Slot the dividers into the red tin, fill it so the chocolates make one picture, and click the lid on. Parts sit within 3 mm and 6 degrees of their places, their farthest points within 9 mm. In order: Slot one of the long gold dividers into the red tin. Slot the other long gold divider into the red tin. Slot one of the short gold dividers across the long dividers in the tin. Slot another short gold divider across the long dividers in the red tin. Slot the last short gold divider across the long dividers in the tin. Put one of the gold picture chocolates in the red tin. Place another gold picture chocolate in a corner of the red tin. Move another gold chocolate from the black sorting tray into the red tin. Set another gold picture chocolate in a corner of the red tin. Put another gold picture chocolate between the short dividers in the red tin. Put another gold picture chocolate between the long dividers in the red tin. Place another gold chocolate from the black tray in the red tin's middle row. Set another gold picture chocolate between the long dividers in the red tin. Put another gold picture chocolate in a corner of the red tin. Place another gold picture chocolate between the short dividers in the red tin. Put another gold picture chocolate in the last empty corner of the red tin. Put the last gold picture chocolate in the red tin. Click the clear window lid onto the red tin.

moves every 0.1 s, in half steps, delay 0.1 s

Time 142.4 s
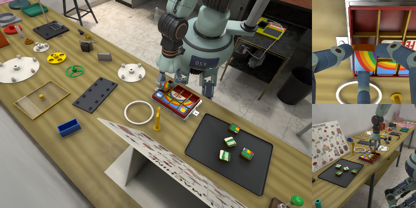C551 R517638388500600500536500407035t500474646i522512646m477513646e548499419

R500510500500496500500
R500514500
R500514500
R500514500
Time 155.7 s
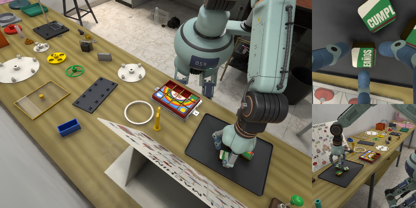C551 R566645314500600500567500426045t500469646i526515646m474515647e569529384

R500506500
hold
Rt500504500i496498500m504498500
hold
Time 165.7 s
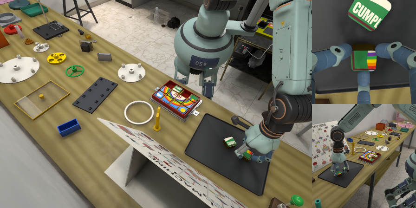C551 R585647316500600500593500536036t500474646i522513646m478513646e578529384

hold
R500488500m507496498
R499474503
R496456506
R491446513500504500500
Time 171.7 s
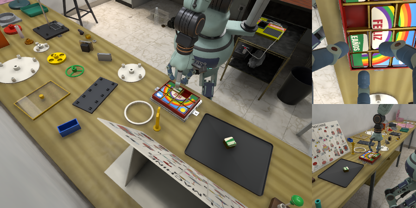C551 R531632385499600500404499471046t500469647i526515647m473515646e556495423

R570492402499520498500
R572498401499522498500
R572500401499522498500
R570500402499522498500
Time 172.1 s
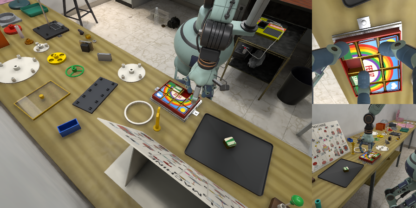C551 R547631364499600500401499487046t500469647i526515647m473515646e561498416

R572502401499522498500
R572504401499522498500
R571506404499520498500
R566510411497520499500
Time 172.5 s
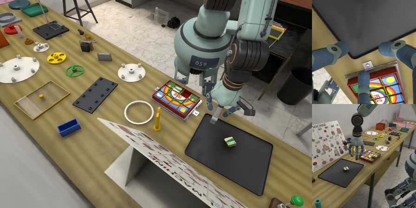C551 R562631342500600501400500503046t500469647i526515647m473515646e567505405

R556516422497522499500
R541524442499520498500
R527530460500518500500
R513528481498512501500
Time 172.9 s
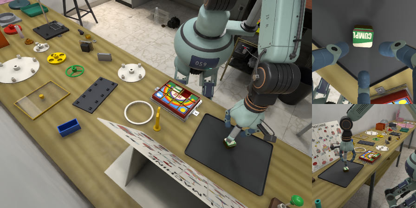C551 R573635327500600501402500518046t500469647i526515647m473515646e572515394

R504522494497506499500
R500512500
R498504501500502500500
hold
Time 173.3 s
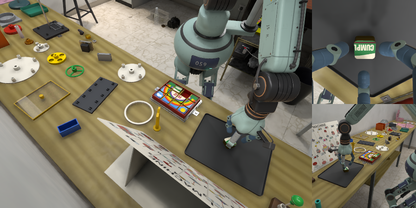C551 R575639326500600500403500523046t500469647i526515647m473515646e573518391

hold
R500504500
R499510498
R499516498
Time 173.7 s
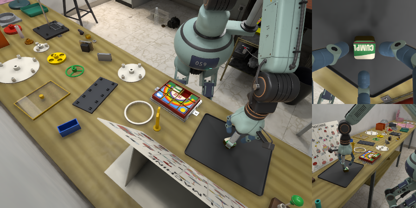C551 R574640326500600500403500523046t500469647i526515647m473515646e573519391

R499522498
R500524500
R500524500
R500518500
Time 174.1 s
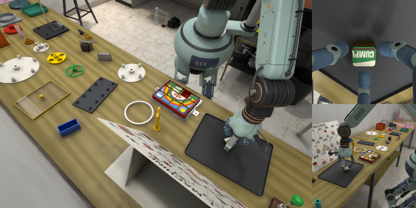C551 R574644326500600500403500523046t500469647i526515647m473515646e572521389

R500512500
hold
hold
Rt500505500i496498500m504498500
hold
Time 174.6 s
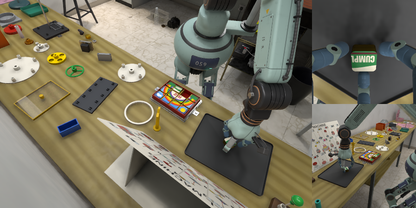C551 R574647325500600500403500523046t500469647i526515647m473515646e573523388

Rt500505500i496497500
Rt500505500i496497500m504498500
Rt500501500i499499500m501500500
Rt500504498i495497498m505498498
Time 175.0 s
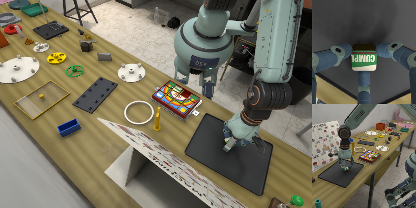C551 R574646325500600500403500523037t500474647i523513647m476514647e573523388

Rt500507497i491495496m508495497
hold
hold
hold
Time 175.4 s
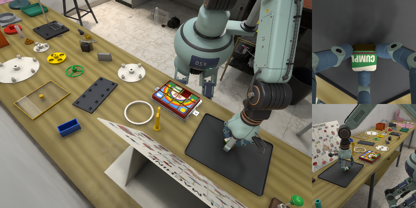C551 R574647325500600500403500523035t500475646i522513646m477513646e573523388

R500488500
R498474501
R496458506500498500500
R492448515500494500500
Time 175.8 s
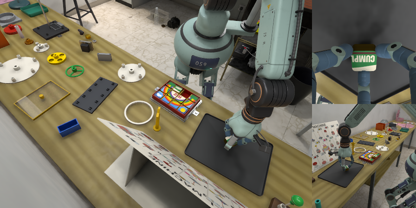C551 R574643326500600500403500523035t500475646i522513646m477513646e572521389

R481450534500478500500
R470460552500462500500
R462472565500444500500
R460482568500432500500
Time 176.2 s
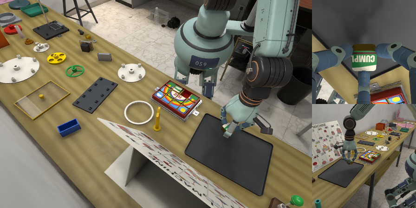C551 R569633334500600500400500502035t500475646i522513646m477513646e571512397

R458490569502428499500
R458494569503424501500
R459496571501424502500
R459498571500424500500
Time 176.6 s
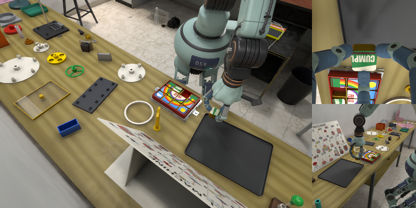C551 R560631349500600500414500449035t500475646i522513646m477513646e567504406

R459500571500426500500
R458500569501426502500
R459502571503426501500
R457504572503424501500
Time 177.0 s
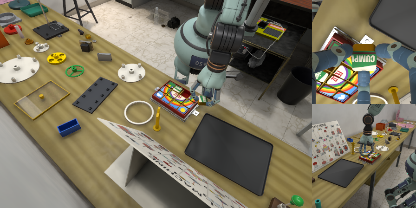C551 R551631365500600499454499411035t500475646i522513646m477513646e564498414

R458506569500424500500
R461510566500424500500
R469518555501430502500
R479524539501438502500
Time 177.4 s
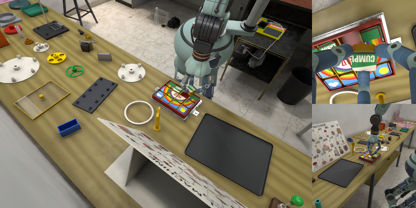C551 R542633380500600499508499400035t500475646i522513646m477513646e561495420

R487524519501456502500
R494518505501476502500
R500510500
R502504499500498500500
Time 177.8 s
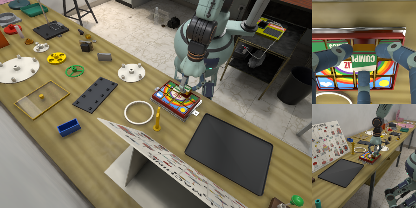C551 R540637383500600500535500406035t500475646i522513646m477513646e558496419

R500500500
hold
R500500500
R500502500
R499506498
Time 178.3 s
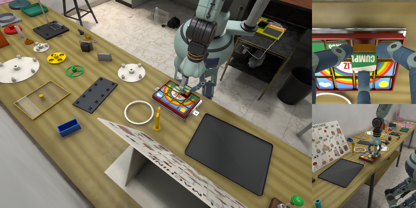C551 R540638383500600500535500406035t500475646i522513646m477513646e558497418

R499510498
R499512498
R500514500
R500514500
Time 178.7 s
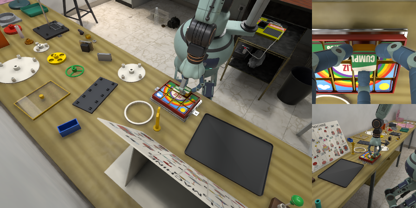C551 R539639383500600500535500406035t500475646i522513646m477513646e557498416

R500512500
R500508500t500504499i494497498m506496498
Rt500501499i498499499m502499499
Rt500499500i501501500m499501500
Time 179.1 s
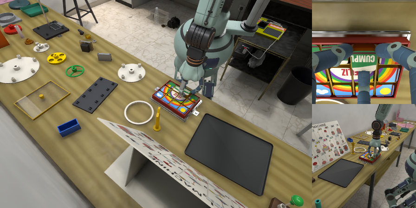C551 R540642383500600500535500406036t500475646i522513646m477513646e556499414

Rt500497500i503502500m497502500
Rt500496500i503502500m497502500
Rt500497500
Rt500498500i502501500
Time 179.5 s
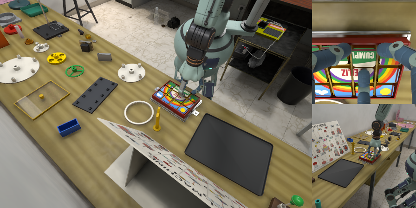C551 R540642383500600500535500406041t500472647i524514646m475514646e556499414

Rt500499500
hold
Ri501500500
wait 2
R500488500
R498474501
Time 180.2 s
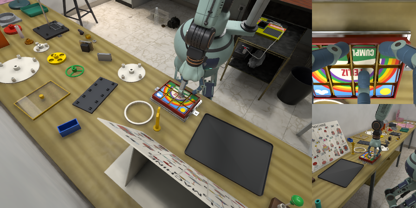C551 R540642383500600500535500406045t500470647i527515647m473515646e556499414

R495456498
R487446491
R465450477
R443464465
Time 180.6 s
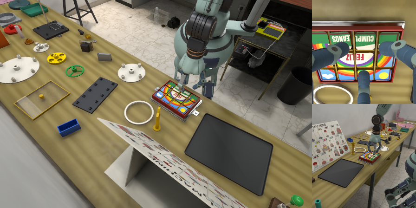C551 R537632382500600499535499406045t500470647i527515647m473515646e559495421

R425480456
R421492451
R433498457
R447500468
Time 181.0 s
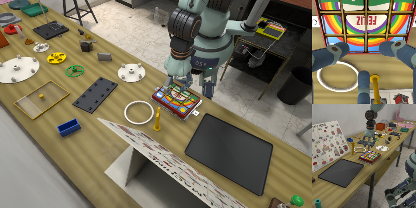C551 R522628372500600500535500406045t500470647i527515647m473515646e554497419

R464500480
R479500488
R490500494
hold
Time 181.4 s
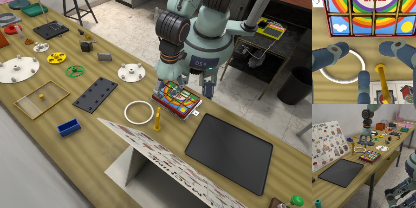C551 R515628368500600500535500406045t500470647i527515647m473515646e550500416

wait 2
B500499500
B499496500
B497491500
B496486500
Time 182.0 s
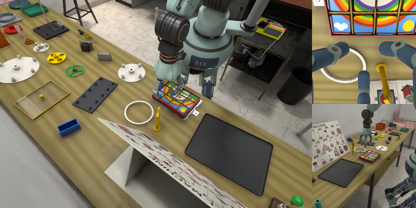C551 R514628368500600500535500406045t500470647i527515647m473515646e549500416

B495481500
B494477500
B492474500
B491471500
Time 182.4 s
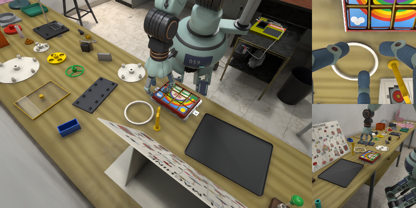C551 R505628372500600500535500406045t500470647i527515647m473515646e541500419

B491468500
B491466500
B490464500
B490463500
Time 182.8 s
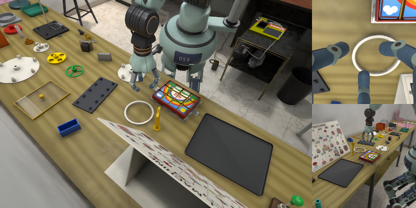C551 R491628377500600500535500406045t500470647i527515647m473515646e528500424

B490463500
B490464499
B490465499
B490466500
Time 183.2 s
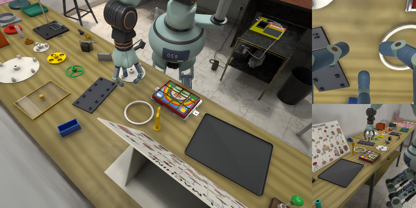C551 R475628384500600500535500406045t500470647i527515647m473515646e512500430

B491468500
B492470500
B493474500
B494478500
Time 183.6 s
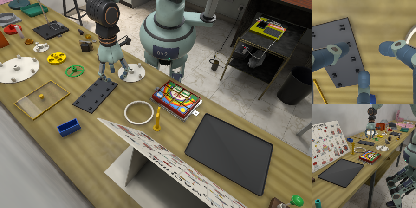C551 R462628389500600500535500406045t500470647i527515647m473515646e499500436

B495482500
B496486500
B497491500
hold
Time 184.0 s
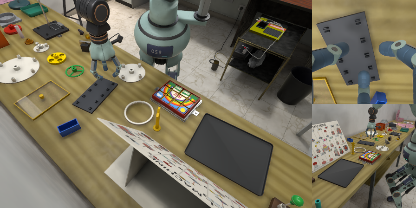C551 R455628392500600500535500406045t500470647i527515647m473515646e491500439

hold
hold
hold
hold
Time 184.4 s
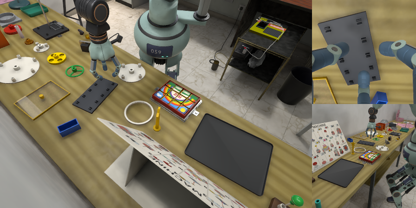C551 R455628392500600500535500406045t500470647i527515647m473515646e490500439

R488500497500498500500t500505500i496498500m504498500
R472500493500494500500
R447502486500486500500t500505500i496498500
R422504480500478500500t500504500i496498500m504498500
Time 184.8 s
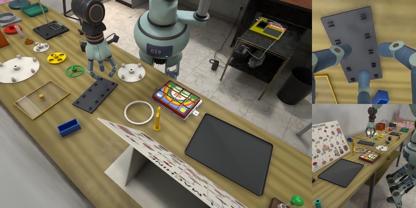C551 R451628391500600500538500408038t500474647i524514647m476514646e488501438

R397504476500476500500t500501500i498499500m501499500
R384504472500476500500t500503499i495497499m504497499
R379506470500474500500t500501500i498499500m502499500
R379506470499474503500t500503499i496498499m504498499
